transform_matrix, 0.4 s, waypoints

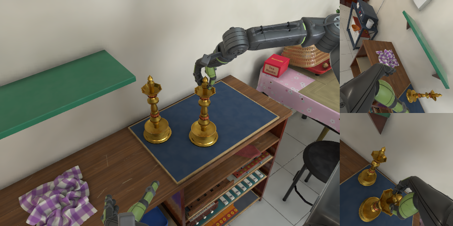R 565 -177 288, -1 -1 -100, 99 -16 -1, 26, tips 16 27 124, 23 67 125, 6 67 125, -10 42 58, -22 41 52. L 408 303 332, 61 -76 -24, -64 -65 41, 96, tips 15 12 123, 21 -106 124, 4 -106 125, -13 -107 122, -28 -104 102. Base. Camera 110 454 841, 54 -52 -66, -73 -68 -6
right matrix: 0.164 0.986 -0.006 0.565 0.986 -0.164 -0.007 -0.177 -0.008 -0.005 -1.000 0.288; gripper: 0.026; thumb: 0.016 0.027 0.124; index: 0.023 0.067 0.125; middle: 0.006 0.067 0.125; ring: -0.010 0.042 0.058; little: -0.022 0.041 0.052
left matrix: 0.465 -0.643 0.608 0.408 0.098 -0.646 -0.757 0.303 0.880 0.411 -0.237 0.332; gripper: 0.096; thumb: 0.015 0.012 0.123; index: 0.021 -0.106 0.124; middle: 0.004 -0.106 0.125; ring: -0.013 -0.107 0.122; little: -0.028 -0.104 0.102
base: 0.000 0.000 0.000

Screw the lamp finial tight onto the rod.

right matrix: -0.579 0.815 -0.001 0.565 0.815 0.579 0.000 -0.180 0.001 0.000 -1.000 0.289; gripper: 0.027; thumb: 0.016 0.026 0.125; index: 0.023 0.068 0.126; middle: 0.006 0.068 0.126; ring: -0.010 0.041 0.065; little: -0.022 0.040 0.058
left matrix: 0.464 -0.644 0.609 0.407 0.097 -0.646 -0.757 0.302 0.881 0.410 -0.237 0.332
